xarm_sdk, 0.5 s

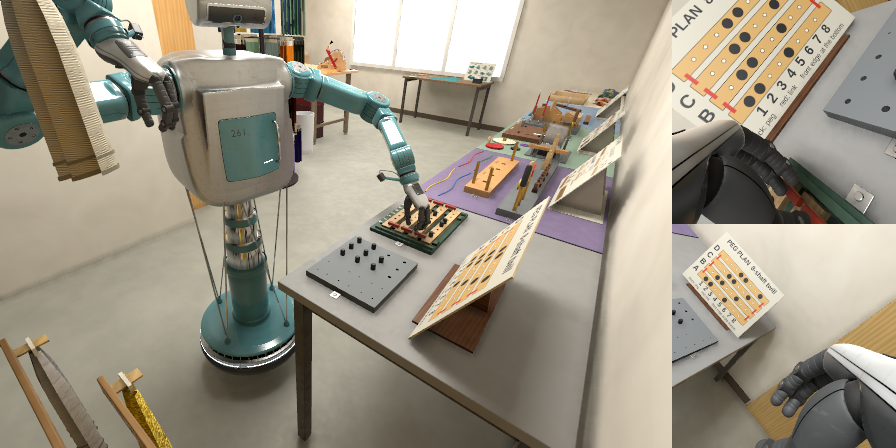R 356 -330 433, 0 0 -100, 95 30 0, 33, tips 15 23 124, 24 71 125, 6 70 125. L 556 322 49, 0 0 -100, -99 16 0, 25, tips 15 -27 124, 23 -66 125, 6 -67 125. Base. Camera 1042 -542 595, -60 62 -50, 70 71 4
right.set_servo_cartesian([356.3, -329.9, 432.5, 179.9, 0.0, 107.3])
right.set_gripper_position(291)
right.move_thumb(14.7, 22.8, 124.4)
right.move_index(23.8, 70.7, 125.1)
right.move_middle(6.1, 70.5, 125.2)
left.set_servo_cartesian([556.0, 322.3, 49.1, -179.8, -0.2, -99.2])
left.set_gripper_position(219)
left.move_thumb(14.7, -26.9, 124.3)
left.move_index(23.4, -66.4, 125.4)
left.move_middle(6.4, -66.9, 125.5)
base.move(0.0, 0.0, 0.0)

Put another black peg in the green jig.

right.set_servo_cartesian([356.3, -329.9, 432.5, 179.8, 0.0, 107.2])
right.set_gripper_position(290)
right.move_thumb(14.8, 22.5, 124.5)
left.set_servo_cartesian([571.8, 193.8, 46.7, -179.7, -0.3, -99.2])
left.move_thumb(14.8, -27.3, 124.3)
left.move_index(23.6, -66.1, 125.8)
left.move_middle(6.4, -67.0, 125.4)
base.move(0.1, 0.3, 0.0)
